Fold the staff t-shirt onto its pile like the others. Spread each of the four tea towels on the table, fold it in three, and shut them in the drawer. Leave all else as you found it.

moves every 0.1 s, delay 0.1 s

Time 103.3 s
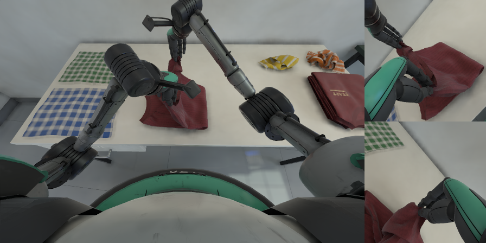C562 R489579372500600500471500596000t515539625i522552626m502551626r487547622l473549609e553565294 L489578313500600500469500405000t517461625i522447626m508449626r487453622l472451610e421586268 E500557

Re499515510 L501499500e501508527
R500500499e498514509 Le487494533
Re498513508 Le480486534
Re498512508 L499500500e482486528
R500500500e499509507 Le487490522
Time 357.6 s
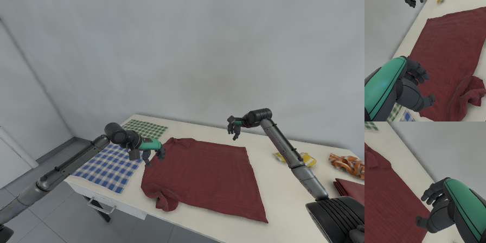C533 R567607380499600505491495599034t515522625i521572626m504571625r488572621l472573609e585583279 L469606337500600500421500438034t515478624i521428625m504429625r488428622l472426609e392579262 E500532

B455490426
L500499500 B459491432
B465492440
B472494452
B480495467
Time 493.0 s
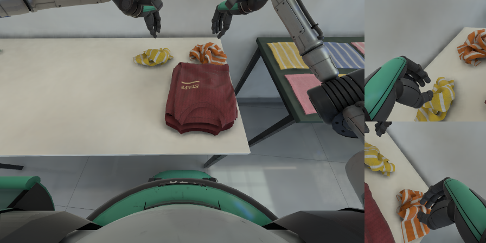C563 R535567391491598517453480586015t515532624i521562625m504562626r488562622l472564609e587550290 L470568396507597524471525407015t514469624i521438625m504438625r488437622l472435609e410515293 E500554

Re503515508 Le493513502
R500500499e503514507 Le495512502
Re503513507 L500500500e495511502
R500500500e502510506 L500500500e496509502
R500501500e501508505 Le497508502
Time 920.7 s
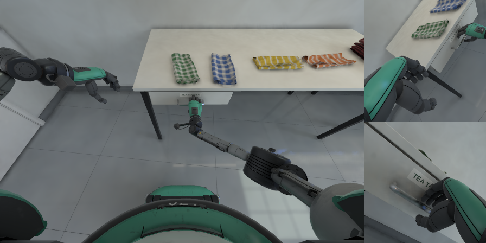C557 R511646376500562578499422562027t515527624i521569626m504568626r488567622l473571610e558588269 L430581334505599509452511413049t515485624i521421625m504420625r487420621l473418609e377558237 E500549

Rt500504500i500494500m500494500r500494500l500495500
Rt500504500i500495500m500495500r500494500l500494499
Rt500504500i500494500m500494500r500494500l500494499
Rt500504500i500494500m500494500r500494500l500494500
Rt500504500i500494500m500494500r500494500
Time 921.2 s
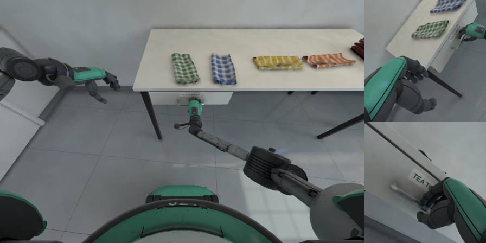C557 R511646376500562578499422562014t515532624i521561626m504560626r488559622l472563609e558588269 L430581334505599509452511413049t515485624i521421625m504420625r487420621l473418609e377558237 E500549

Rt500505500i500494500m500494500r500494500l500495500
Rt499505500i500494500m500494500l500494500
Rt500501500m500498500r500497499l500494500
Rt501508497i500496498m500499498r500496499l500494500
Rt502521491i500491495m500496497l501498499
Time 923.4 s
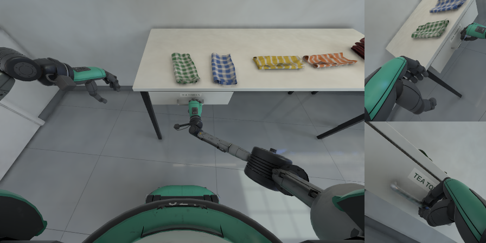C557 R512646375500562578498422562000t515540623i519549624m505547623r487549621l472555610e559589268 L430581334505599509452510413049t515485624i521421625m504420625r487420621l473418609e377558236 E500549

R499496482
R499496481
R499496482
R499496482
R500496483
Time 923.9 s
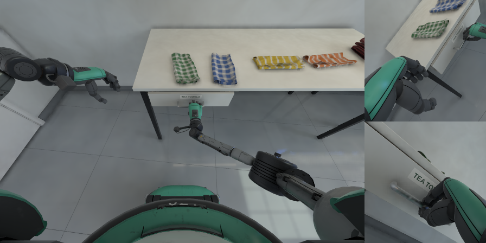C557 R512646371500562578498422562000t515540623i519549624m505547623r487549621l472555610e562590265 L430581334505599509452510413049t515485624i521421625m504420625r487420621l473418609e377558236 E500549

R500496483
R499496486
R499496488
hold
hold
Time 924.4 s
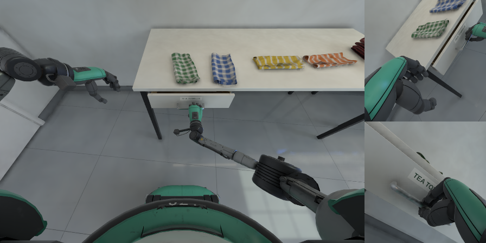C557 R512646367500562578498422562000t515540623i519549624m505547623r487549621l472555610e564591263 L430581334505599509452510413049t515485624i521421625m504420625r487420621l473418609e377558236 E500549

hold
R500496489
R500496486
R499496482
R499496477
R499496473
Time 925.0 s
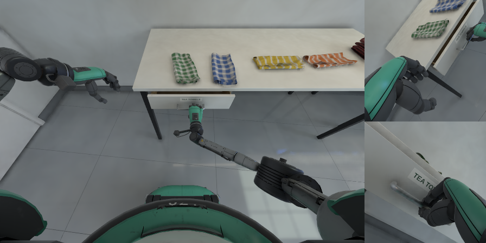C557 R512646365500562578498422562000t515540623i519549624m505547623r487549621l472555610e567592260 L430581334505599509452510413049t515485624i521421625m504420625r487420621l473418609e377558236 E500549

R500496470
R500497469
R500497468
R500497468e514502485
R500497468
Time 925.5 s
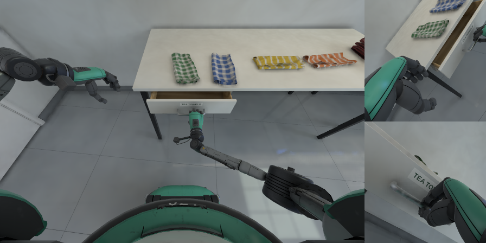C557 R512646354500562578499422562000t515540623i519549624m505547623r487549621l472555610e572594254 L430581334505599509452510413049t515485624i521421625m504420625r487420621l473418609e377558236 E500549

R500497468
R500497468
R500498468
R500498468
R500498468
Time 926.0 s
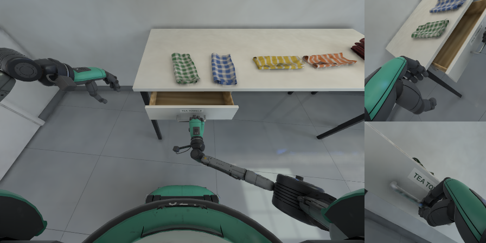C557 R512646344500562579498421562000t515540623i519549624m505547623r487549621l472556610e576594250 L430581334505599509452510413049t515485624i521421625m504420625r487420621l473418609e377558236 E500549

R500498469
R500498470
R500498473
R500498477
R500498482
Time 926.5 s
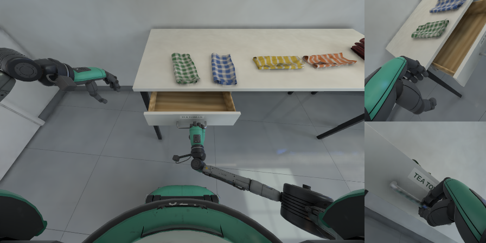C557 R512646333500562579498421562000t515540623i519549624m505547623r487549621l472556610e579595244 L430581334505599509452510413049t515485624i521421625m504420625r487420621l473418609e377558236 E500549

hold
hold
hold
R500498483
R500498476
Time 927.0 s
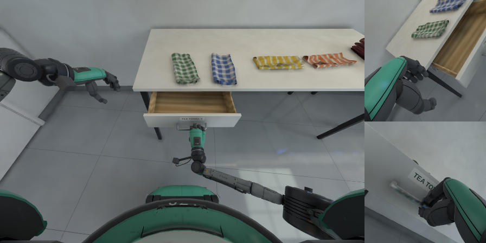C557 R512646331500562579498421562000t515540623i519549624m505547623r487549621l472556610e580595242 L430581334505599509452510413049t515485624i521421625m504420625r487420621l473418609e377558236 E500549

R500498471
R500498473
R500498479
hold
hold
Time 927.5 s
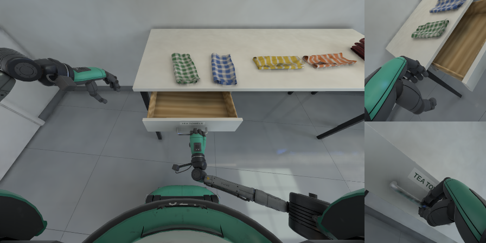C557 R512646324500562579498421562000t515540623i519549624m505547623r487549621l472556610e581595239 L430581334505599509452510413049t515485624i521421625m504420625r487420621l473418609e377558236 E500549

R500498490
R500498489
R500498485
R500498481
R500498481
R500498484
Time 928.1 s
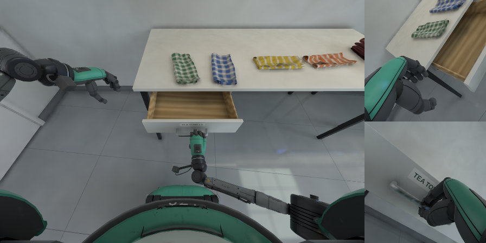C557 R512646322500562579498421562000t515540623i519549624m505547623r487549621l472556610e582595238 L430581334505599509452510413049t515485624i521421625m504420625r487420621l473418609e377558236 E500549

R500498487
hold
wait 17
R500498491
R500498493 B498500500
R500498495 B496500500
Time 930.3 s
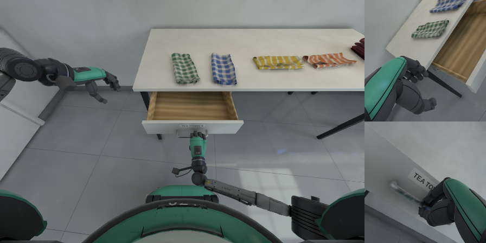C557 R512646321500562579498421562000t515540623i519549624m505547623r487549621l472556610e582595237 L430581334505599509452510413049t515485624i521421625m504420625r487420621l473418609e377558236 E500549

R500498497t504532484e501499502 B494500500
R500498499 B493500500
R500498501 B491500500
R500498502 B489499501
R499498504 B487499501
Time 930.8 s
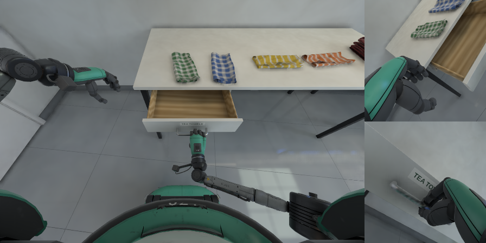C557 R512646324500562579498421562000t515540624i519549624m505547623r487549621l472556610e582595240 L430581334505599509452510413049t515485624i521421625m504420625r487420621l473418609e377558237 E500549

R499498506t504532483 B486499501
R500498507 B485500500
R499498508 B484500500
R499498508 B484500500
R499498509 B483499501
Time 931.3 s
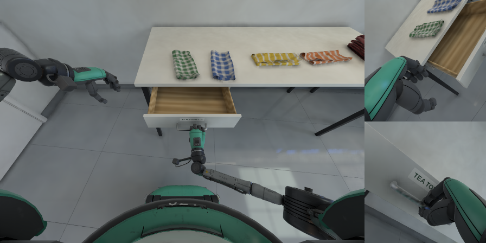C557 R512646332500562579498421562000t515540624i519550624m505547623r487549621l472556610e580595244 L430581334505599509452510413049t515485624i521421625m504420625r487420621l473418609e377558237 E500549

R499498509 B483499501
R499497509i500484492 B483499501
R499498509 B483500500
R499498509 B483500500
R499497508 B484500500
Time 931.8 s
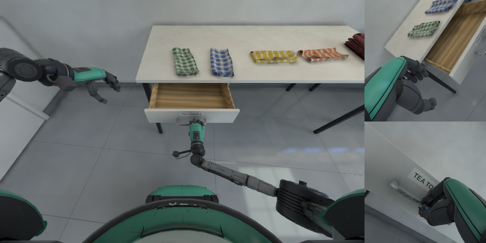C557 R512646340500562579498421562000t515541623i520549624m505547623r487549621l472556610e577595248 L430581334505599509452510413049t515485624i521421625m504420625r487420621l473418609e377558237 E500549

R499497507 B485499501
R499497506 B486499501
R499497505 B487500500
R499497503500501501500 B489500500
R499497502 B491500500
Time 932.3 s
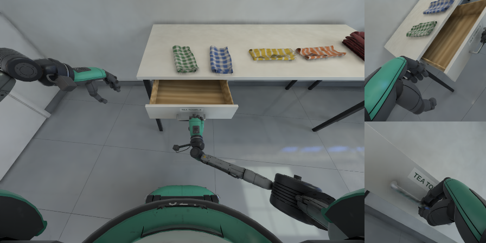C557 R512646348500562579499421562000t515540624i521549624m505547623r487549621l472556610e573594251 L430581334505599509452510413049t515485624i521421625m504420625r487420621l473418609e377558236 E500549

R499497500 B492499501
R499497498 B494500500
R499497496 B496500500
hold
hold
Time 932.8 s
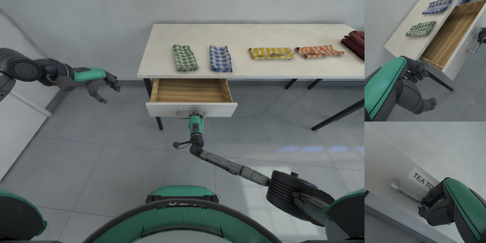C557 R512646351500562579499421562000t515540624i521549624m505547623r487549621l472556610e572594253 L430581334505599509452510413049t515485624i521421625m504420625r487420621l473418609e377558236 E500549

hold
hold
hold
R500498491500500500500
R500498484
R500498477
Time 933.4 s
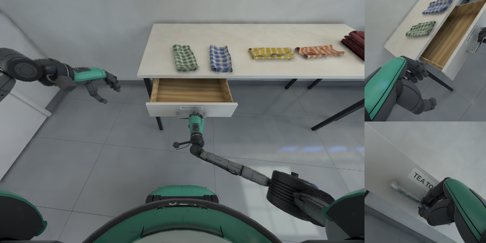C557 R512646350500561579498421561000t515540624i521550624m505547623r487549621l472556610e573594253 L430581334505599509452510413049t515485624i521421625m504420625r487420621l473418609e377558236 E500549

R500498472
R500498472
R499498474
R500498480
R500498486
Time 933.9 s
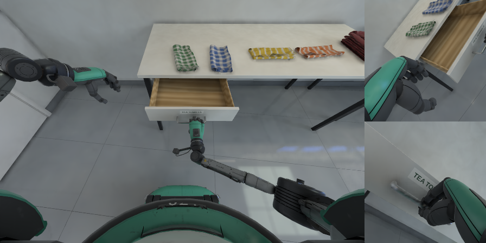C557 R512646342500561579498421561000t516541624i521550624m505547623r487549621l472556610e576595248 L430581334505599509452510413049t515485624i521421625m504420625r487420621l473418609e377558236 E500549

hold
hold
R500498485
R500498480
R500498476
R500498477
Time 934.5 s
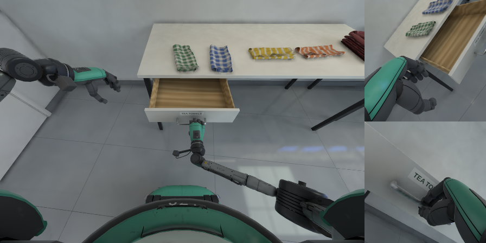C557 R512646339500562579498421561000t516541623i521550624m505547623r487549621l472556610e577595246 L430582334505599509452510413049t515485624i521421625m504420625r487420621l473418609e377558236 E500549

R500498481
hold
hold
hold
R500499486
R500499482
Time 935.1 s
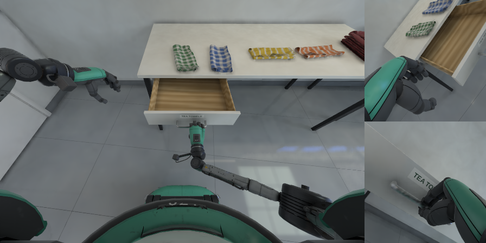C557 R512646336500561579498421561000t516541623i521550624m505547623r487549621l472556610e578595244 L430581334505599509452510413049t515485624i521421625m504420625r487420621l473418609e377558236 E500549

R500499478
R500499478
R499499482
hold
hold
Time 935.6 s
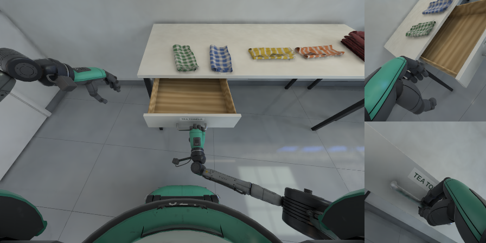C557 R512646331500561579498421561000t515541623i521550624m505547623r487549621l472556610e579595242 L430581334505599509452510413049t515485624i521421625m504420625r487420621l473418609e377558236 E500549

hold
R500499486
R500499481
R499499477
R499499478
R500499482
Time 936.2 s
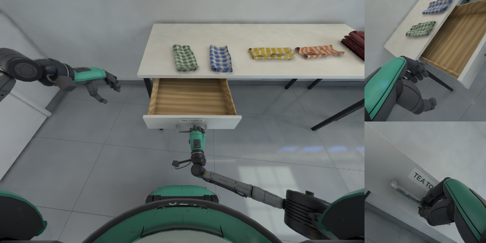C557 R512646327500561579498421561000t515541623i521550624m505547623r487549621l472556610e580596240 L430581334505599509452510413049t515485624i521421625m504420625r487420621l473418609e377558236 E500549

hold
hold
hold
R500498495
R500497498
R500496498
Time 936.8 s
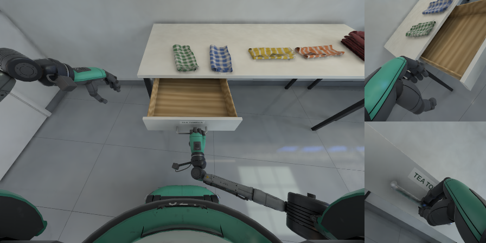C557 R512646326500561579498421561000t515541623i521549624m505547623r487549621l472556610e580595239 L430581334505599509452510413049t515485624i521421625m504420625r487420621l473418609e377558236 E500549

Rm500496498
Ri499485493r501497499
hold
Rt503525489i499489495r501498499l501497499
Rt501509497i500496498m500499499r500499499l500499500
Rt500499500i501500500m500501500r500501500l500501500
Ri501501500m500502500l500502500
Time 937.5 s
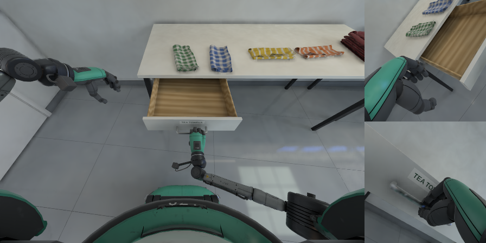C557 R512645327500561579499421561000t515537624i520549624m505546623r487549621l472555610e580596240 L430581334505599509452510413049t515485624i521421625m504420625r487420621l473418609e377558237 E500549

Rt500500499i501502500m500503500r500502500l500503500
Rt500501499i501503500m500503500r500503500l500503500
Rt500498499i501507500m500508500r500507500l501505499
Rt500491500i500513501m500516502r499520501l501509499
Rt500484499i500517501m500519501r500520500l500512500
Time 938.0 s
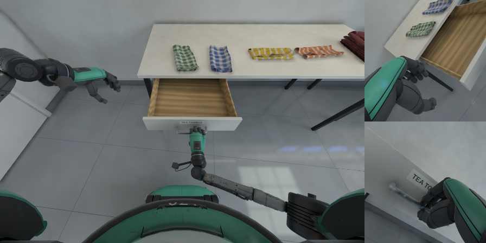C557 R512645327500561579499421561005t515534624i521555624m505553623r487555622l473560610e580596240 L430581334505599509452510413049t515485624i521421625m504420625r487420621l473418609e377558237 E500549

Rt500488500i500514501m500515502r500513500l500509500
Rt500495500l499508500
hold
hold
R500500500
hold
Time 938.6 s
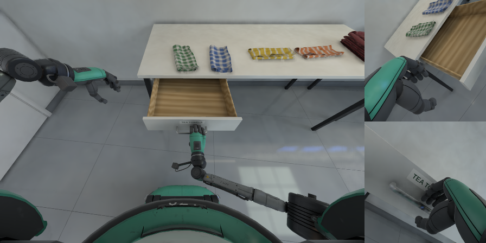C557 R512645326500562579499421562035t515522624i521571625m504571625r487572622l472574609e580596240 L430581334505599509452511413049t515485624i521421625m504420625r487420621l473418609e377558237 E500549

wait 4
R500501500
R500502501
hold
R500500500
hold
R500499499
R500496497
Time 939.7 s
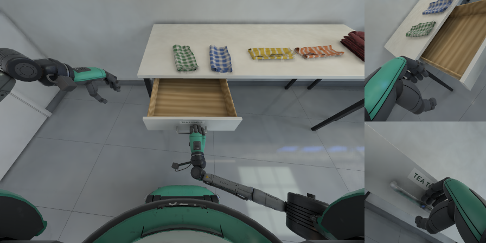C557 R512646327500562579499421562035t515522624i521571625m504571625r487572622l472574609e580596240 L430581334505599509452511413049t515485624i521421625m504420625r487420621l473418609e377558237 E500549

R500493494
R500486490499499500500
R501478489497498500500e517493496 L501500500
R504471492492497499500e526488497 L504500501500498500500
R506468496486495499500 L508500503500497500500
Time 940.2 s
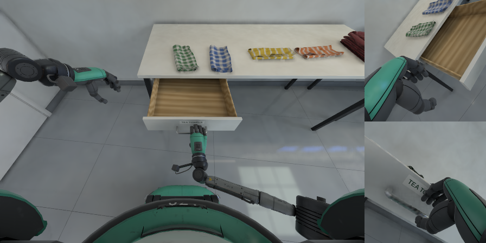C557 R512638322499566575497425566035t515522624i521571625m504571625r487572622l472574609e587593238 L430581334505599509453511412049t515485624i521421625m504420625r487420621l473418609e377558238 E500549

R509466499484493499500 L513500505500497500500
R512466501484492499500 L515501506500497500500
R514468502485490499500 L516501506499496500500
R515470503487489498500 L517502507499495500500
R519471506489487497500e535461515 L517502508499493501500
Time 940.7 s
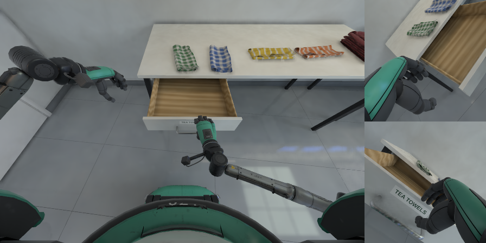C557 R517623322491582556486443581035t515522624i521571625m504571625r487572622l472574609e600584239 L437582337504600509458510410049t515485624i521421625m504420625r487420621l473418609e380561242 E500549

R522473509490486496500e535455516 L518503508499492501500
R526474513490485496500 L519503509499492500500
R527475515490485496500 L520503510499492500500
R528476517490485496500 L521503510499492500500
R528476519490485496500 L521503510499492501500
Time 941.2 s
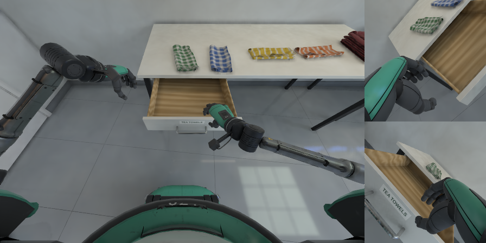C557 R529610327486591538461459582035t515522624i521571625m504571625r487572622l472574609e617561245 L446583341502600507471507405049t515485624i521421625m504420625r487420621l473418609e387567252 E500549

R527478519491486496500 L520504510499492501500
R524479518491486497500 L519503510499492501500
R521480517491486497500 L519503509499493500500
R519479518492485496500e500481512 L518503509500493500500
R517479518493485495500 L519504509500494500500
